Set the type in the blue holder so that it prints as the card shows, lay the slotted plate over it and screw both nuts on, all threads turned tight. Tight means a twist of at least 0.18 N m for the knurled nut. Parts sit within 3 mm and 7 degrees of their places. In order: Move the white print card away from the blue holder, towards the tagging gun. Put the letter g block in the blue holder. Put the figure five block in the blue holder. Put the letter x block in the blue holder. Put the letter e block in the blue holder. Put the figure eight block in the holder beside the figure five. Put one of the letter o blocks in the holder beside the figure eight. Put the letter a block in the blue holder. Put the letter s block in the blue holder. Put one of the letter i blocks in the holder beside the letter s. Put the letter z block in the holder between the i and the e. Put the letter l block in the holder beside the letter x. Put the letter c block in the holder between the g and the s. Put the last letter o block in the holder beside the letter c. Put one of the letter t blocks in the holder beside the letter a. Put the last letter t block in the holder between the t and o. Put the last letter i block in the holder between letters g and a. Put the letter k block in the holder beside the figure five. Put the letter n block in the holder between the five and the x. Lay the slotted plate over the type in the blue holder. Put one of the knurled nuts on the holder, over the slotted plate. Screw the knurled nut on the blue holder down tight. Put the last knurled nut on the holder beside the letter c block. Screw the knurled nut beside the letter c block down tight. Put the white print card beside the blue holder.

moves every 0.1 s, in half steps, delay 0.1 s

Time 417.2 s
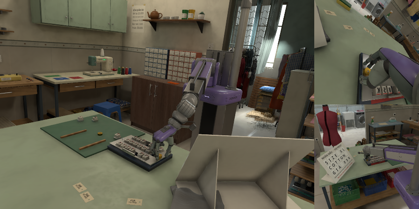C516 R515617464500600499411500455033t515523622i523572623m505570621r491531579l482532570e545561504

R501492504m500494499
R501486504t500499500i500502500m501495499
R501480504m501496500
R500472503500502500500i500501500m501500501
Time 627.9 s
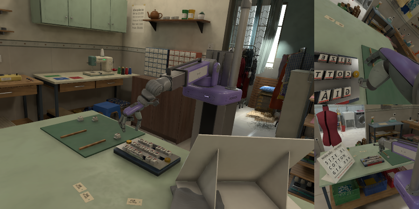C516 R476599496500600500406500465051t515515622i524581623m507581623r491532578l482532570e515549530

R540376516500504500500
R558408523500506500500
R578458531500506500500
R577504530501506499500
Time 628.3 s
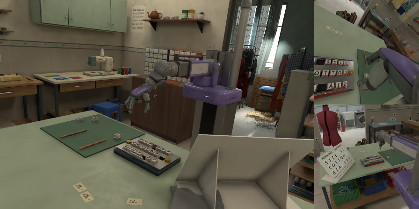C516 R486578499500600499405499468060t515510622i524585623m507585623r491532578l482532570e522530533

R551528522501504499500
R524530512
hold
hold
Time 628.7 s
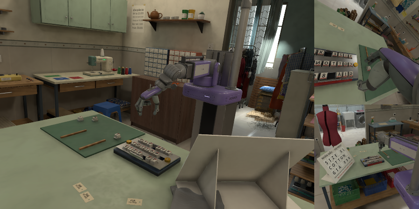C516 R495583503500600500404500471060t515510622i524585623m507585623r491532578l482532570e533532537

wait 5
Ri500501500m500501500
Rt500495501i499506500m499504501r500501503l500501502
Rt500488501i499512498m499510501r499508523l498505515
Rt500483500i498515496m498516500r496536541l494523531
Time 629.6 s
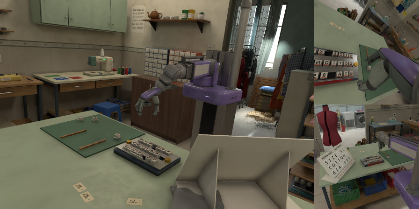C516 R495583503500600500404500470066t515507623i523589623m506587623r491532581l482533571e533532537

Rt501485499i498512496m498516499r495561537l489551531
Rr496562517l491558515
Rr501539501l493545498
Rt500499500r502518497l500518495
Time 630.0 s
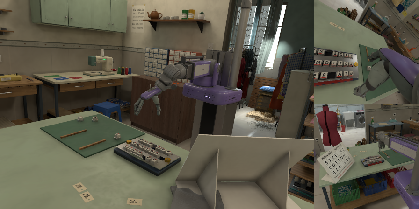C516 R495583503500600500404500470093t515491622i521603619m504604623r486594622l471586605e533532537

Rl501509495
Rr500503499l502504498 B503501502
Rl501503499 B512505507
B525509514
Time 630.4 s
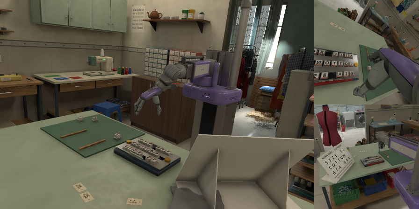C516 R496582502500600500405500470093t515490622i521603619m504605623r488605620l472601599e533532536

R499504496l500501499 B537514521
B546518527
B552520530
B553521531
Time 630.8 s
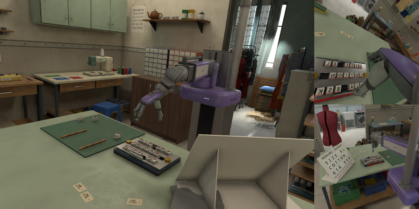C516 R498583478500600500407500464093t515490622i521603619m504605623r487606620l472602598e533533518

R498498501 B551520530
B546518527
B538514521
B527510515
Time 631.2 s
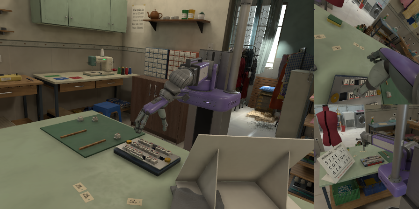C516 R502583449500600500410500456093t515490622i521603619m504605623r487606620l472602598e534532492

B514505508
hold
hold
hold
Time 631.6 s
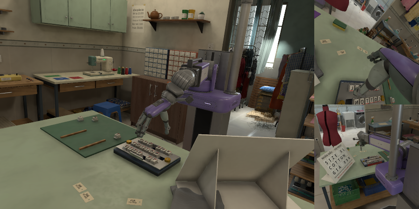C516 R504583443500600500411500454093t515490622i521603619m504605623r487606620l472602598e535532483

hold
R498466501t500502500i500498501m500497500r500497500l500498501
R500432503t500506500i500495502m500493500r500494500l500496502
R500414503t500509500i500492502m500490500r500491500l500494503
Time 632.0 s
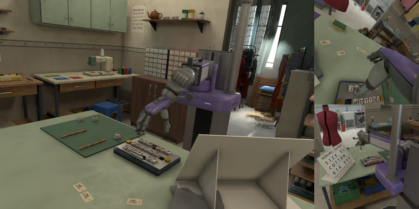C516 R504578443500600500411500454093t515491622i521602620m504603623r487604620l472601599e535531483

R501410502t500511500i500490503m500489501r500490500l500494503
R509394496502496499500t500511500i500490502m500489500r500490500
R523382488502490496500t500511500m500489500r500490499l500496502
R549394472504478492500t500510500i500492501m500489500r500490499l500494502
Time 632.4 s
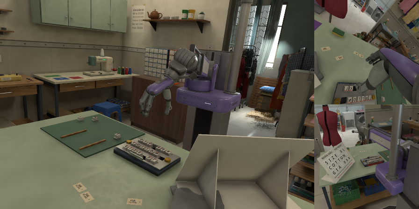C516 R505558442501600501412501452071t515504622i521590622m504590623r487591620l472594602e535515482

R573422457509466489500t500508500i500492500m500494500r500490500l500493503
R594458442512458486500t500506500m500495500r500495500l501492503
R607484436514454485500t500505500i500496500m500496500r500495500l501494502
R616498432516450484500t499500500m500499500l500493502
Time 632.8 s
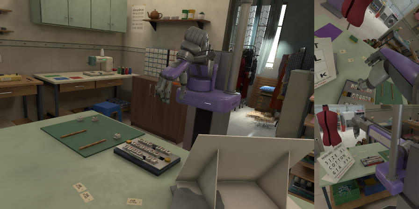C516 R522545433507599508427511433052t515514622i521582623m504581623r488581619l472585605e541499475

R617500430517448486500t500504499i500492500m500496499l500496501
R616500432518450487500t500496500i500498500m500499500l500499500
R617500430519450489500t500500499i500499500l500499500
R617500430519450489500t500502500i500499500m500499500
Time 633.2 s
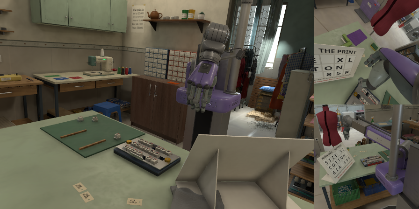C516 R546544419510596525456526414047t515515622i521577623m504578623r488579619l472581607e552496459

R617500430520450490500t501516497i500491499m500496499
R617500430520450493500t500501500i500501500m500501500
R617502433519452496500m500502500
R609512439519456499500t499493501
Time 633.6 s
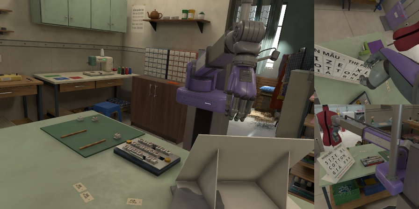C516 R570544405502591541489541409039t515522621i521575623m504577622r488579619l472580607e566493437

R591522449514462499500
R560530467509474499500
R533532484506486498500
R514522495502494499500
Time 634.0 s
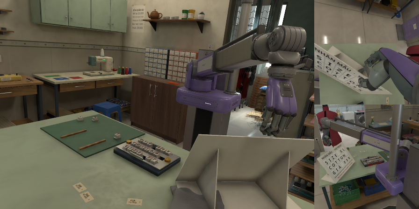C516 R586549395492587549510550414046t515517622i521578623m504578623r488579619l472580607e581496420

hold
hold
hold
hold
hold
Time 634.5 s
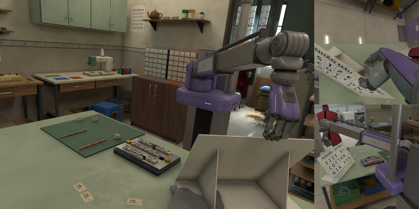C516 R587551395491586550512550414047t515517622i521578623m504578623r488579619l472580607e583499418

hold
R504508509501500502500
R509520516500500503500
R506534525
R497542530t500502500i500498500m500499500r500499500l500498501
R493548532i500499500m500501500r500497500
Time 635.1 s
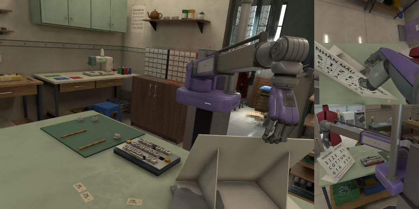C516 R589556397490586549511550414047t515517622i521578623m504578623r488579619l472580607e584502421

R493546532t501510499i500495500m500498500r500495500l500495501
R494542529t500501500i500499500m500499500r500499500l500498500
R495534523t500502500i500496500m500496500r500497500l500496500
R496522515t500502501i500495500m500496500r500495500l500496500
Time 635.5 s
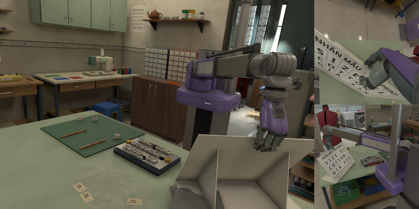C516 R587566403490586549511550414038t515523621i521575623m504577623r488575619l472576608e583511427

R497514510m500496500r500495500
Rt500503500i500496500m500496500
R499500506t500502500m500496500r500499500
Rt500507498i500496499m500499500r500497500l501497500
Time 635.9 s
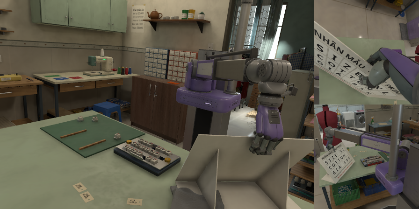C516 R587570405490586549511550414032t516524622i521570623m504573623r488570619l472572608e583515429

Rt501518495i500490498m500497499r500495500l501495500
Rt499501500i500497500m500498500r500498500l500495500
Rt499499502m500496501r500496500l500494500
Rt499497503i500501501m500497501r500496500l500495500
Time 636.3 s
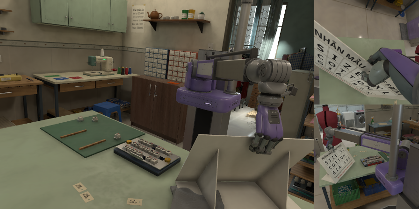C516 R587570405490586549511550414015t516536619i521562622m504569622r488567619l473568608e583515429

Ri500498500m500496500r500495500
Rt500504500i500496500m500495500r500495500l500496500
Rt500505500i500496499m500495500r500495500
Rt500505500m500495500r500495500l500497500
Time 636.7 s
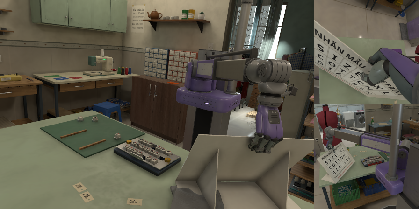C516 R587569405490586549511550414016t515533622i521562623m504564623r488561619l472562608e583515429

Rt500504500i500498500m500495500r500495500l500497500
Rt500504500i500500501m500495500r500495500l500497500
Rt500505500m500495500r500495500l500496500
Rt500505500i500498500m500495500r500498500l500496499
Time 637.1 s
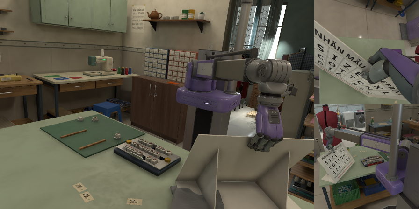C516 R587569405490586549511550414006t515538622i521560622m504558623r488555619l472558608e583515429

Rt500500499i500496499m500495500r500501500
Ri500495499m500499500l500498500
Rl501500500
Ri500497499
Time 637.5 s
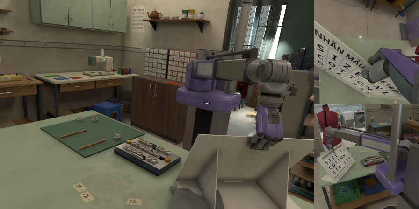C516 R587569405490586549511550414002t515538622i521556621m504554624r487555620l472554607e583515429

Rt500501500i500499500m500498499r500499500l500499500
Rt502515494i500493498m500494497r500497499l500497499
Rt504528486i499487495m500490496r501495498
Rt505534479i499482492m501488494r501494498
Rt505533480r501495498l501499500
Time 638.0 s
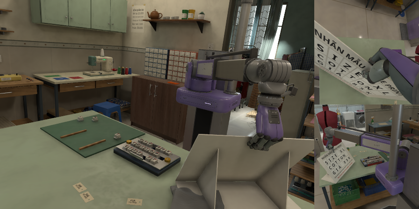C516 R587570405490586549511550414000t515540621i521553621m504554623r487554619l472553607e583515429

Rm501488494l501504501
Rl501502500
Rl500499500
Rl500501500
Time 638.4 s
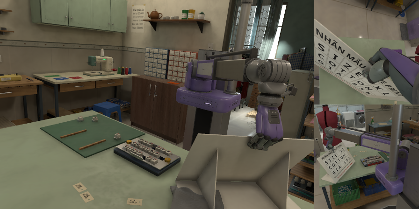C516 R587570405490586549512550414000t514541621i519553620m501553623r488553619l473556607e583515429

hold
Rl500499500
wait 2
R499492508497502500500
R497488517493502500500
